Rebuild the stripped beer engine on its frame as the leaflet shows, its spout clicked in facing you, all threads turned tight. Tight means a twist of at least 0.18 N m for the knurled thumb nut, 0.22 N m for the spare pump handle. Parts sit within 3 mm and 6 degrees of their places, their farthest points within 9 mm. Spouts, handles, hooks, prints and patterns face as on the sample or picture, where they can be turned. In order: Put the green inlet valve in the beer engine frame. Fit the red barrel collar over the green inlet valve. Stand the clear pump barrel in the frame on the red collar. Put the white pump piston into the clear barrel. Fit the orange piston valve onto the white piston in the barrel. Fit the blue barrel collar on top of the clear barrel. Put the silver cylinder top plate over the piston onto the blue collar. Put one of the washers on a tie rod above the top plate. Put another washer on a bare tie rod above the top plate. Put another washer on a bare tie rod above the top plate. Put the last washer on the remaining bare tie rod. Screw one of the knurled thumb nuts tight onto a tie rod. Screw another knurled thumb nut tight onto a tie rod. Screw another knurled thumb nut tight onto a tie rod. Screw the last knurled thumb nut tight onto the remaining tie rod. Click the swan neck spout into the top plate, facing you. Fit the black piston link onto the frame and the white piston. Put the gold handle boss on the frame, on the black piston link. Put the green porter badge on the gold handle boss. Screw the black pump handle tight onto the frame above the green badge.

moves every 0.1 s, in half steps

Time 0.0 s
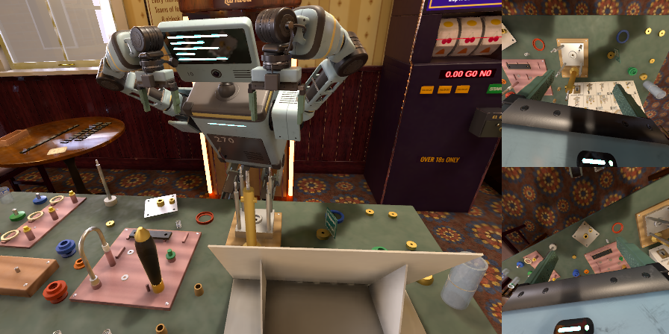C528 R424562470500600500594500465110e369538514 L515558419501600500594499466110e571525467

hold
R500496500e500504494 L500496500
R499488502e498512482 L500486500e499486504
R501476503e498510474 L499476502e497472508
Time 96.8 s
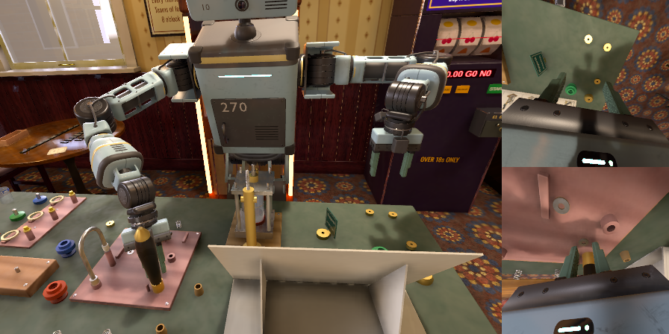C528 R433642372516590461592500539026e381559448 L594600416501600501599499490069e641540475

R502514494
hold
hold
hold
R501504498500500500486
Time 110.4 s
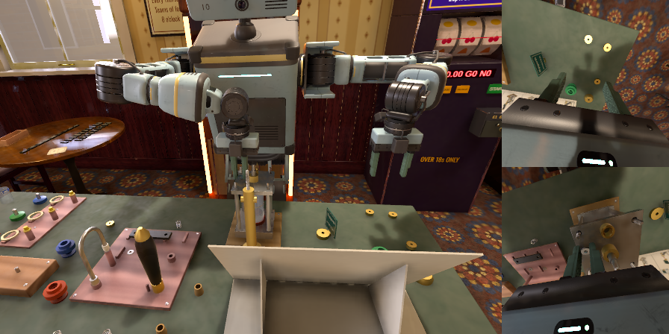C528 R488600421498600500599502487021e413531429 L594600416501600501599500490069e641540475

hold
hold
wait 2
R499500496
R499500491
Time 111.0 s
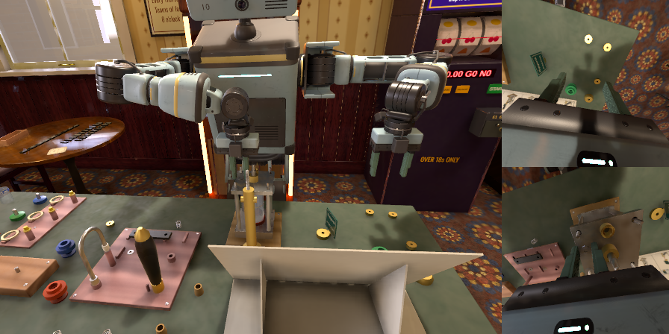C528 R488600421498600501599502487023e414531429 L594600416501600501599500490069e641540475

R498502493
R499504497
R500504500
R500504500500500500477
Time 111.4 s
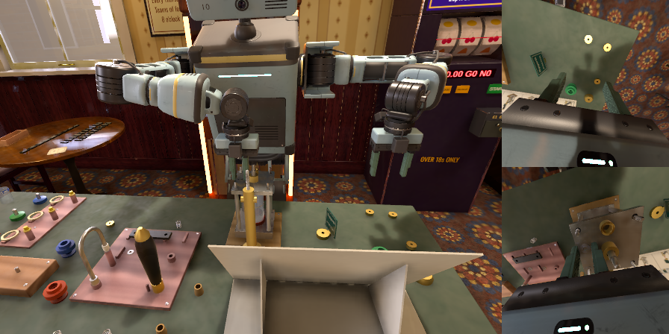C528 R488600419499600501599502487022e413531429 L594600416501600501599500490069e641540475

hold
hold
hold
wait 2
R498494499
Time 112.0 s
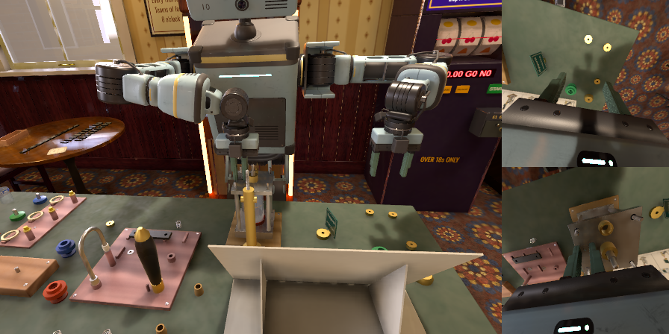C528 R488600419499600501599501487016e413531429 L594600416501600501599500490069e641540475

R498482499
R501468503
R501462509
R500472523e496476505
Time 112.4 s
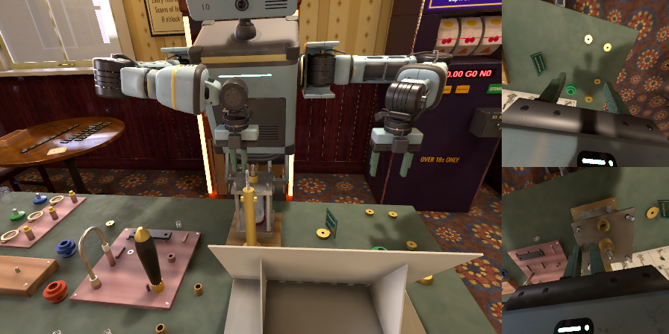C528 R488595420499600501599501487016e413528430 L594600416501600501599500490069e641540475

R500488538
R500498536
R499502527
R499500515
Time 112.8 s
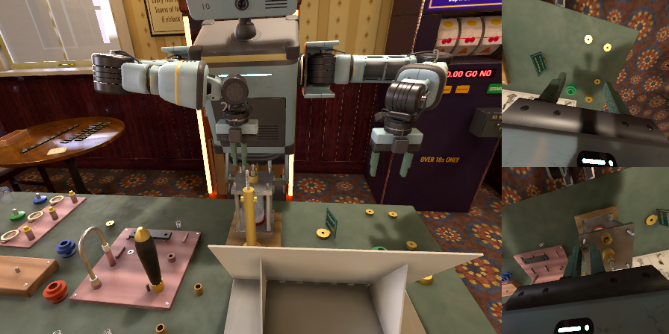C528 R488593428498600501599502487016e413526430 L594600416501600501599500490069e641540475

hold
hold
hold
R500508500
R502516501498498499500
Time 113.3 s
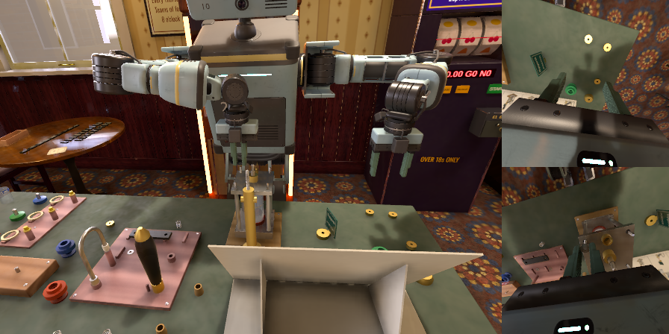C528 R488594428498600501599502487016e412526430 L594600416501600501599500490069e641540475

R502518501
R500514500
R500508500
R500504500
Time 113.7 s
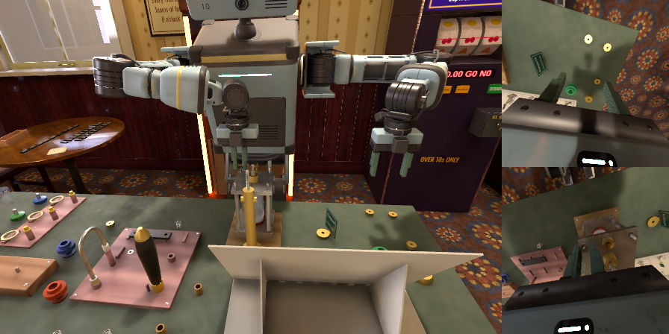C528 R488597428499600500599501488016e413528430 L594600416501600501599500490069e641540475

hold
hold
R500506500
R500514500
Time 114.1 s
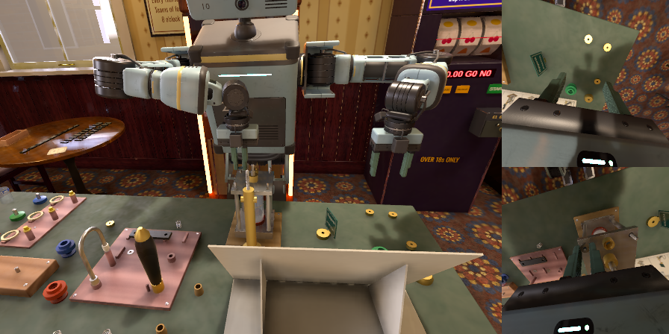C528 R488597428499600500599501488016e413528430 L594600416501600501599500490069e641540475

R500516500
R500514500
R500508500
R500504500501500498510
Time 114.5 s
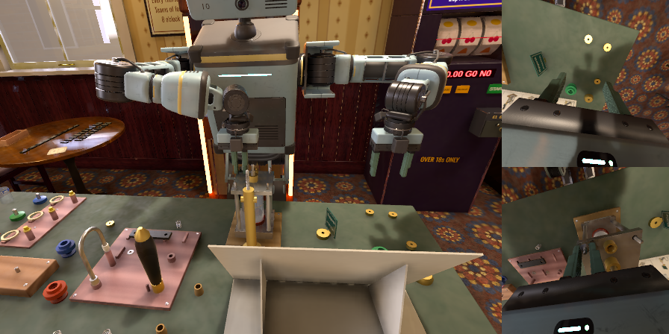C528 R488600428499600500599501488016e413530429 L594600416501600501599500490069e641540475

hold
R500500500500500500500
hold
R500498500
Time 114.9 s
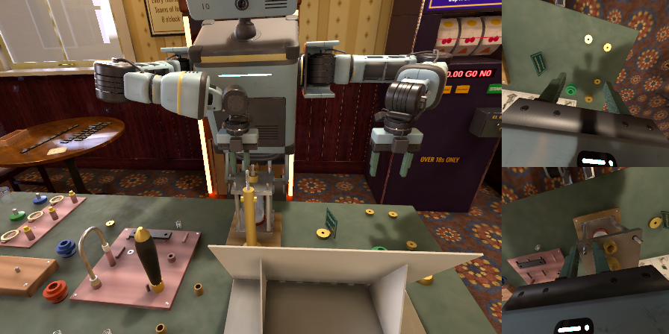C528 R488600428499600500599501488026e413530429 L594600416501600501599500490069e641540475

R500490500
R498478499
R495462496500502500500
R489452494500508500503
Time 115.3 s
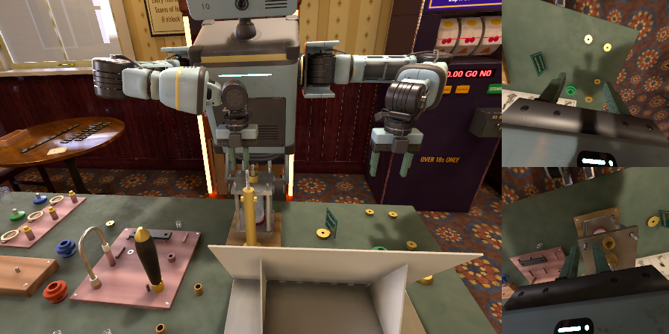C528 R487596428499600500599501487026e412528430 L594600416501600501599500490069e641540475

R479464487500516500500
R467484480500522500500e473484512
R451512471500532500500
R441534463500542500500
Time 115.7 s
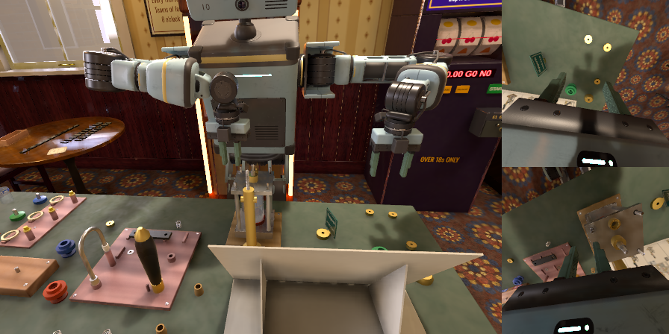C528 R480592424499600500595501470029e405525433 L594600416501600501599500490069e641540475

R428550456500550500500
R422560450500556500500
R418564449500558500500
R418564449500558500500e454528524
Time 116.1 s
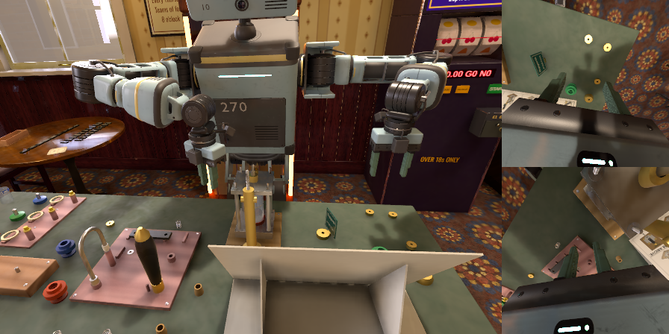C528 R464604413500600500576500434029e393532437 L594600416501600501599500490069e641540475

R418564451500558500500
R418562451500558500500
R418564451500558500500
R419562451499556502500
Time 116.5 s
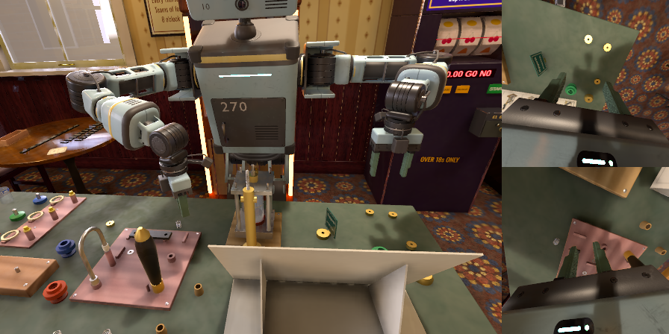C528 R445618402500600501539501408029e385540442 L594600416501600501599500490069e641540475

R421562452499556502500
R425558453498554499500
R435550461498544499500
R449538470500536500500
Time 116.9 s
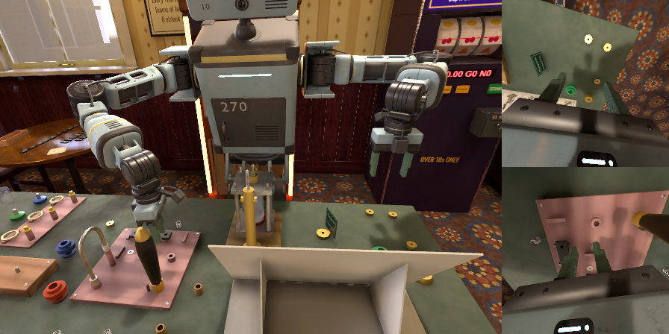C528 R429631392500600500501500400029e382547445 L594600416501600501599500490069e641540475

R467526480500524500500
R481516487500514500500
R490506492
hold
